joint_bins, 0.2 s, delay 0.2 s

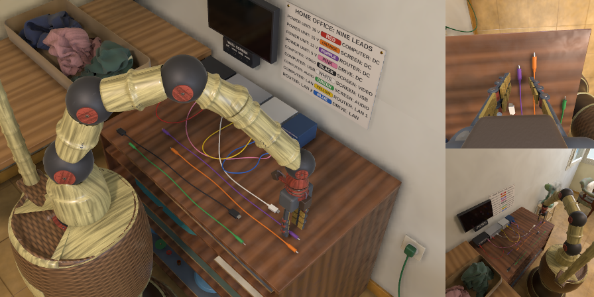R joints 41 26 40 76 0 39 49, 489 -400 741, -1 1 -100, -100 1 1, 44. Torso joints 131. Base. Camera -301 -990 2063, 46 53 -71, 73 -68 -2

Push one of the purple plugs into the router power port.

128 130 129 127 129 125 127 41 128 128 128 128
